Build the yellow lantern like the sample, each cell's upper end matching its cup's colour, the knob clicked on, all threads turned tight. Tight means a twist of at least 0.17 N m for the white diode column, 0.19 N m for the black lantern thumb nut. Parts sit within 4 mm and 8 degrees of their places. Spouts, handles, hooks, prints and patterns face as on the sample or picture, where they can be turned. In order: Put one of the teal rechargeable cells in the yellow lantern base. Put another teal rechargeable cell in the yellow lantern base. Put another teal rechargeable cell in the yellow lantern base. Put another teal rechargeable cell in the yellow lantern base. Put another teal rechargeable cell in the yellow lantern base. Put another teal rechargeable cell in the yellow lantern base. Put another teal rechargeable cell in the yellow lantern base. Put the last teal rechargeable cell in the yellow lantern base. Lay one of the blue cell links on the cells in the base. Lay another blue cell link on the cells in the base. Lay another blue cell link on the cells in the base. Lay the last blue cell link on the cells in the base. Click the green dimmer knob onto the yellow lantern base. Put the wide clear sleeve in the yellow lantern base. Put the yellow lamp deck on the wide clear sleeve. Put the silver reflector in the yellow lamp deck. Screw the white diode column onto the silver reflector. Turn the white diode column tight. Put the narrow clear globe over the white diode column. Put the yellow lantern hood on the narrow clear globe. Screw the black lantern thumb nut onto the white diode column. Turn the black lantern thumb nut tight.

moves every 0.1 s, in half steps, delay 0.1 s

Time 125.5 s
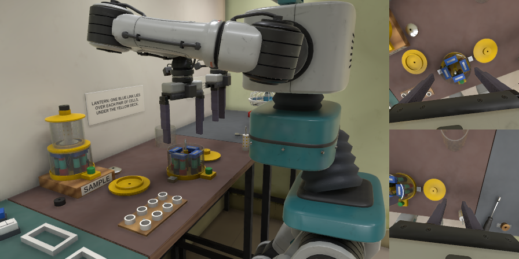C514 R529560523500600500551500586047e595482557 L495561468499600500572500570128e464485401

L427486454
L420500449499500498473
L417512448
L419524452e493512440
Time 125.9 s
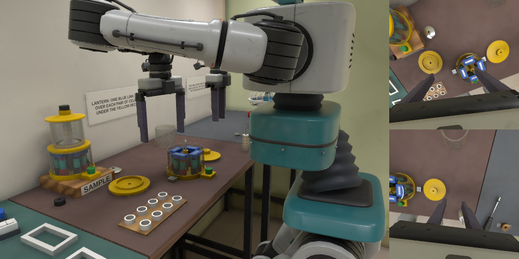C514 R529560523500600500550500586047e595482557 L479558458501600500571500570128e461485387

L423536454
L427544457
L438560460
L450572469
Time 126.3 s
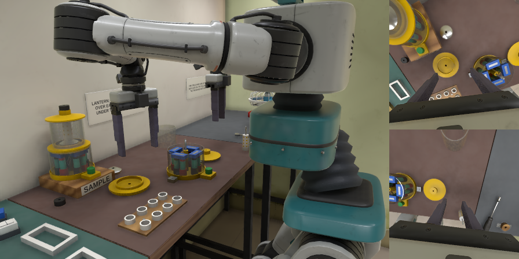C514 R529560523500600500551500586047e595482557 L462567448501600500571499570101e460489375

L468572481
L483560491
L495534496
hold
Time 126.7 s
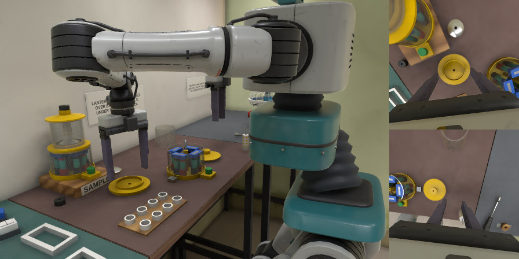C514 R529560523500600500551500586047e595482557 L456581444501600499571500570101e459497371

L500500500
hold
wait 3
L501512502
L501524502
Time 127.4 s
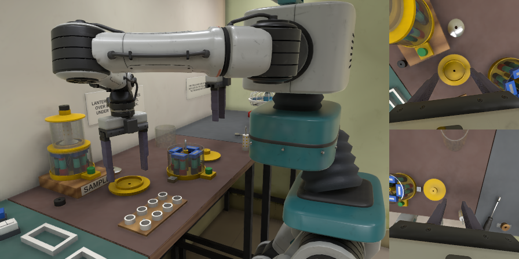C514 R529560523500600500551500586047e595482557 L456582444500600500571500570101e459498371

L500530500
L500526500501498502500
L500518500
L500508500
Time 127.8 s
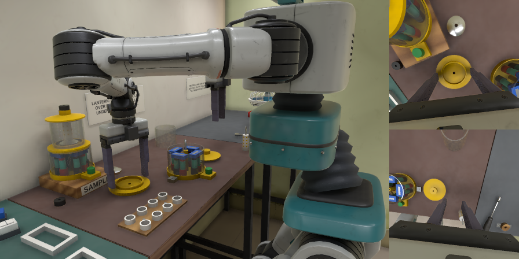C514 R529560523500600500550500586047e595482557 L456587445500600500571500570101e459500372

hold
L500500500
L500500500500500500476
hold
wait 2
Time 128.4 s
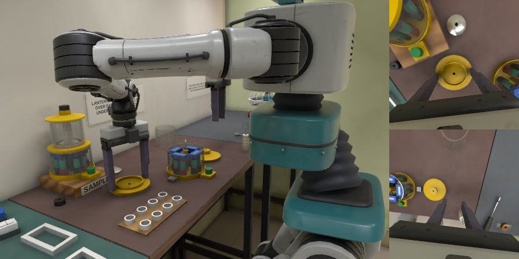C514 R529560523500600500550500586047e595482557 L456588444500600500571500571101e459501372

hold
hold
hold
L500500500500500500493
L500500500500500500504
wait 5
L500472500e498482497
L504444502e500466493
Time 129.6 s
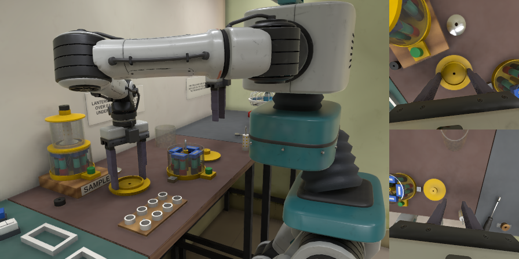C514 R529560523500600500551500586047e595482557 L456588444500600500571500571082e459501372

L515424510
L532416519
L546420527
L556430533
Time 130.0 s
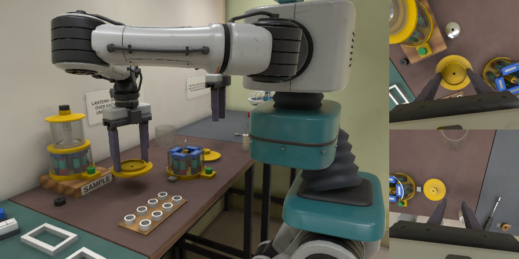C514 R529560523500600500551500586047e595482557 L460573447499600500571500571082e459493372

L564440539
L569448543
L575458547e509470555
L579466549e513472562
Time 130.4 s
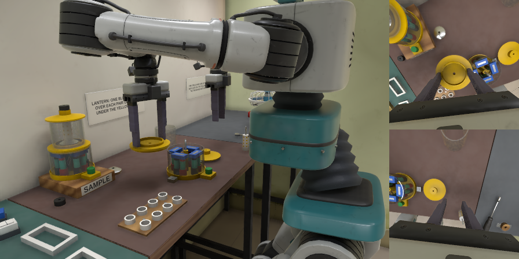C514 R529560523500600500551500586047e594482557 L473559455499600500571501571082e460486381

L579476549e515480565
L578488547e516486564
L564506539
L547518529
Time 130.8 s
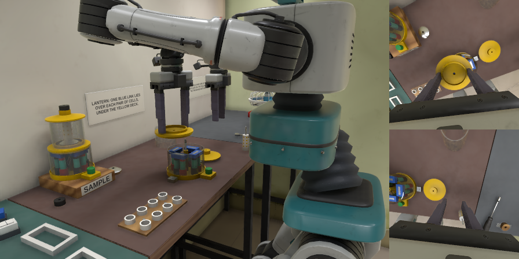C514 R529560523500600500551500586047e595482557 L491554466499600499571501571082e464481396

L522514515
L506504503
hold
L500500500
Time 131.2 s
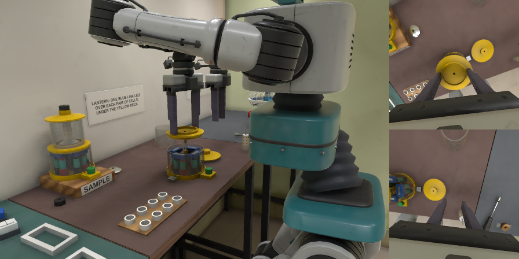C514 R529560523500600500550500586047e595482557 L497557469500600500571500571082e465482402

L500502500
L500514500
L500526500
L500530500
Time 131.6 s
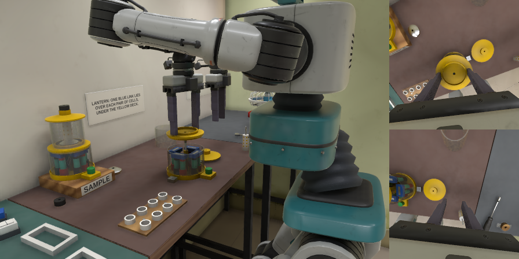C514 R529560523500600500550500586047e595482557 L497558469500600500571500571082e465483402

L498528501
L500526500
L500526500
L500526500
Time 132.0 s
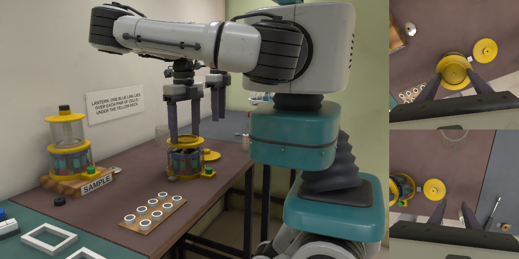C514 R529560523500600500551500586047e595482557 L497564470500600500571500571082e465486403

L500524500
L500514500
hold
hold
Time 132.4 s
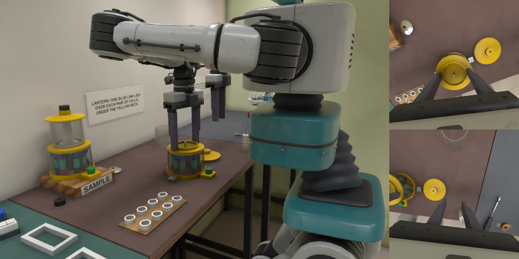C514 R529560523500600500551500586047e595482557 L497569470500600500571500570082e464489403

L500500500500500500515
hold
hold
hold
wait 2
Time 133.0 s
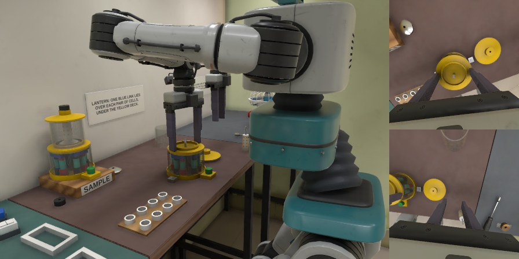C514 R529560523500600500551500586047e595482557 L497569470500600500571500571097e464489403

R504500500 L500496500
R530500499500492500500 L494480501500494500500
R559502498500484500500 L485462502500486500500
R586504497500476500500 L466466501500476500500
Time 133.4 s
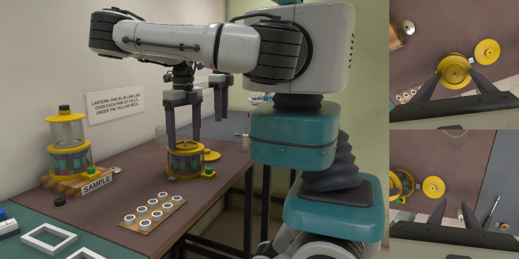C514 R533560523500600500547500588047e597483558 L496566470500600500568500573097e464488403

R598508494500472500500 L445480501500468500472
R588516496500476500500 L436494505500464500500
R565522497500480500500 L434502506500464500500
R536516498499488498500 L433508504500464500500
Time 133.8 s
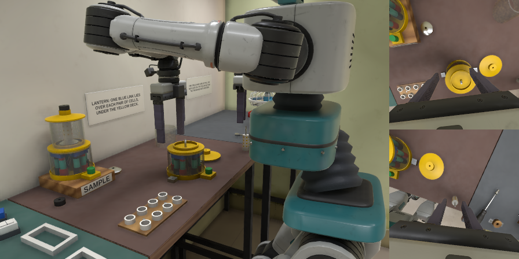C514 R552563522499600500530500595047e618492556 L484562470500600500549500587096e463486399

L433512504500464500500e498500492
L435514503500464500500
R500500500 L436514505501464502500
L436518505501464502500
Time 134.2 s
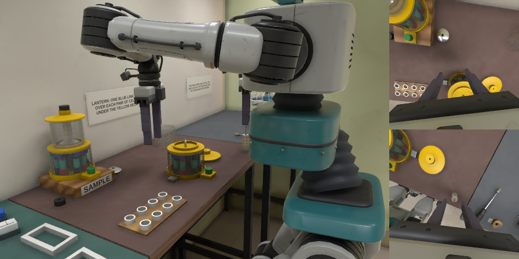C514 R555564522500600500526500596047e623494555 L470565471501600500522500597069e463487397

L437520506501464502500
L439520505500464500500
L439522503500464500500
L439526503501464502500
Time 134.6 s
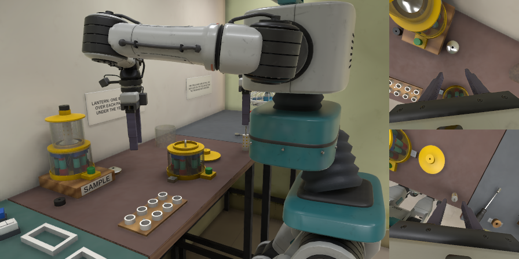C514 R555564522500600500526500596047e623494555 L456569472501600500494500600069e463491398

L440528504501464502500
L442532503500464500500
L445534504501464502500
L456540504499466503500
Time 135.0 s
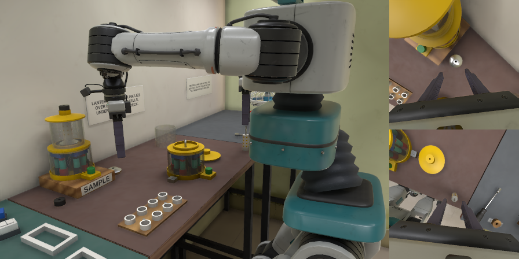C514 R555564522500600500526500596047e623494555 L442576473501600500467500594069e463495401

L468540505499470503500
L482526501501482502500
hold
L497500499
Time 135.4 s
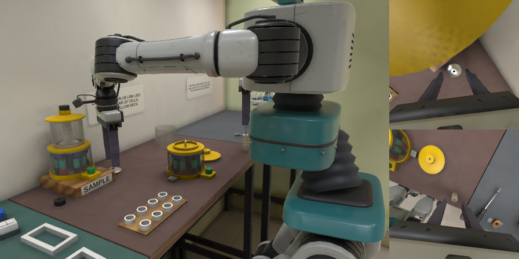C514 R555564522500600500526500596047e623494555 L437583474500600500450500587069e465500405

hold
L500500500
hold
hold
hold
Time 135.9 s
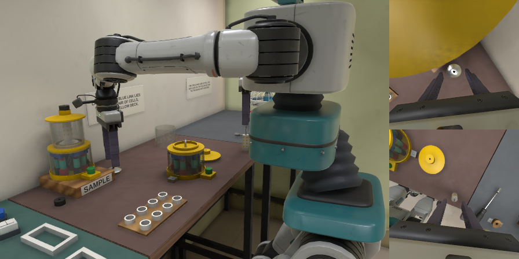C514 R555564522500600500526500596047e623494555 L437583473500600500451500587069e464500405

L501514502
L503528501
L502534499
L500530500
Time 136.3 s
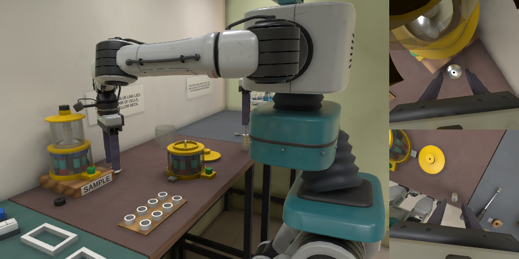C514 R555564522500600500526500596047e623494555 L437587474500600500451500587069e465502406

L500520500
L500510500
hold
hold
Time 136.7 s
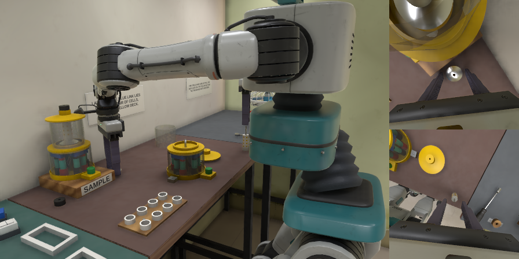C514 R555564522500600500526500596047e623494555 L437591474500600500451500587069e465505406

L500500500500500500481
hold
hold
hold
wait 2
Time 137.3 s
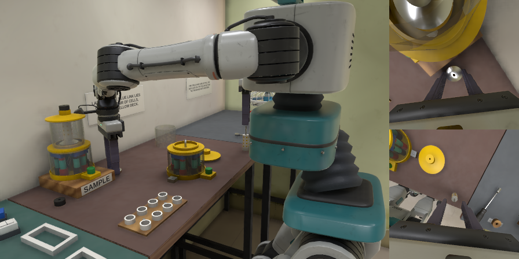C514 R555564522500600500526500596047e623494555 L437591474500600500451500587051e465505406

L500498500500500500497
hold
L500500500500500500496
L500500500500500500509
L500500500500500500490
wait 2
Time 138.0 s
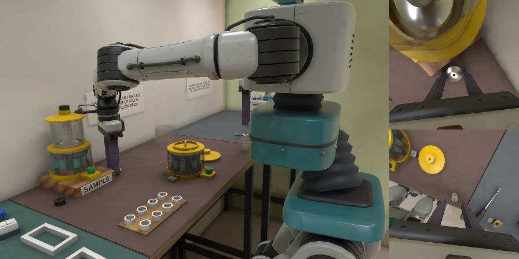C514 R555564522500600500526500596047e623494555 L437590474500600500451500587050e465505406

hold
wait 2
L504470500
L512440500
L509452499
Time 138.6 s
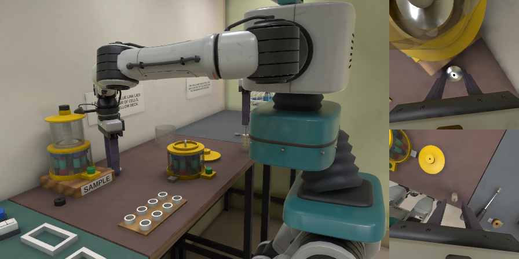C514 R555564522500600500526500596047e623494555 L437588474500600500451500587050e465503405

L504486500
hold
L500500500
hold
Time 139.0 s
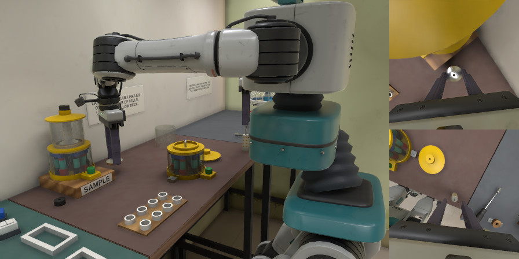C514 R555564522500600500526500596047e623494555 L438582474500600500451500587050e464500404

L504480500
L511454498
L531436498
L555432496
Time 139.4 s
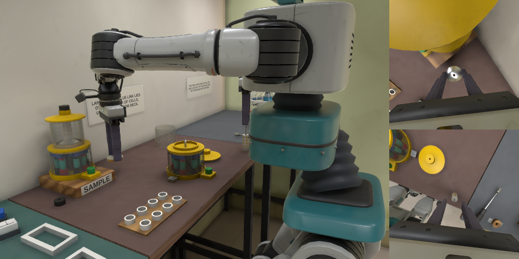C514 R555564522500600500526500596047e623494555 L439577473500600500451499587050e464497403

L573438495
L584450493
L591460494
L595468493
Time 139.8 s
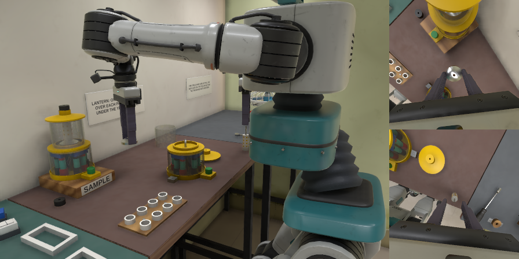C514 R555564522500600500526500596047e623494555 L454564472499600501451499587050e463488398

L597476492
L598482494
L598488494e509478516
L598492494
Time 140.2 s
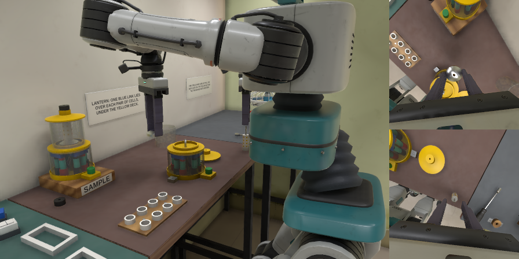C514 R555564522500600500526500596047e623494555 L476558471499600501451499587050e463483397

L588502493
L569512495
L542514497
L516506500
